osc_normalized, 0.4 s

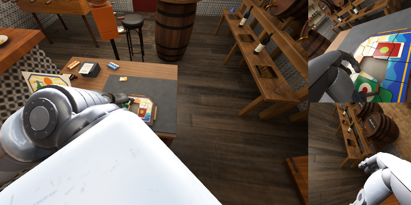R 560 -232 1346, 0 0 -100, 100 0 0, 96, tips 17 -13 122, 29 106 123, 6 107 125, -18 107 121. L 222 452 870, 3 0 -100, -100 -4 -3, 26, tips 17 -17 108, 27 -75 109, 6 -45 64, -14 -43 56. Base. Head 47 57. Camera 97 51 1513, 37 39 -84, 73 -68 0

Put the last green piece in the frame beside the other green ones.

[0.000, 0.000, 0.000, 0.000, 0.000, 0.000, -1.00, 0.000, 0.000, 0.000, 0.000, 0.000, 0.000, 0.000, 0.000, 0.000, 0.000, 0.000, 0.000, 0.000, 0.024, -0.058, 0.000, 0.000, 0.000, 0.77, 0.000, 0.000, 0.000, 0.000, 0.000, 0.000, 0.000, 0.000, 0.000, 0.000, 0.000, 0.000, 0.000, 0.000, 0.000, 0.000, 0.000]
